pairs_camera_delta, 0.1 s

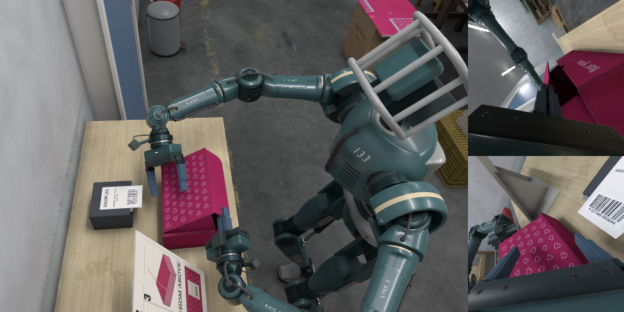R -185 94 1075, 17 98 -9, -78 19 59, 110. L -28 153 1028, -13 -77 63, -78 47 42, 2. Base. Camera 1014, 7 -64 -76

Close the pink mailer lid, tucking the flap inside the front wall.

R: position x=-1 y=+8 z=+3 rotation rx=+0.2 ry=+0.1 rz=+0.4 | L: position x=-3 y=+2 z=+1 rotation rx=-0.1 ry=-4.7 rz=+3.9 grip=-2 | base forward=+0 left=+0 turn_left=+0.0
